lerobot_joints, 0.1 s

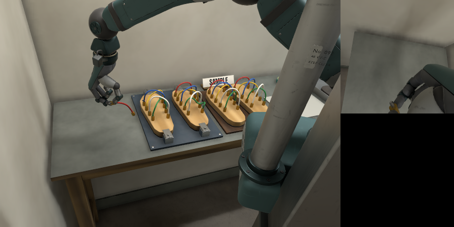R joints -82 48 73 55 -2, 124 582 154, -4 -54 -84, 8 84 -54, 2, tips 19 33 107, 19 55 109, 6 45 62. Torso joints 683. Base. Camera -436 279 612, 77 18 -61, 27 -96 6
{"j1.pos": -82.4, "j2.pos": 47.7, "j3.pos": 72.6, "j4.pos": 55.3, "j5.pos": -2.5, "grip.pos": 2, "thumb_x.pos": 18.6, "thumb_y.pos": 32.7, "thumb_z.pos": 107.1, "index_x.pos": 18.6, "index_y.pos": 54.8, "index_z.pos": 108.7, "middle_x.pos": 6.4, "middle_y.pos": 45.2, "middle_z.pos": 62.2, "t1.pos": 682.8, "forward.pos": 0.0, "left.pos": 0.0, "turn_left.pos": 0.0}

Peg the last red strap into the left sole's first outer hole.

{"j1.pos": -82.5, "j2.pos": 52.2, "j3.pos": 64.9, "j4.pos": 65.6, "j5.pos": 3.6, "grip.pos": 1, "thumb_x.pos": 18.2, "thumb_y.pos": 35.1, "thumb_z.pos": 104.8, "index_x.pos": 20.2, "index_y.pos": 46.9, "index_z.pos": 103.9, "middle_x.pos": 6.4, "middle_y.pos": 45.3, "middle_z.pos": 62.1, "t1.pos": 682.8, "forward.pos": 0.0, "left.pos": 0.0, "turn_left.pos": 0.0}
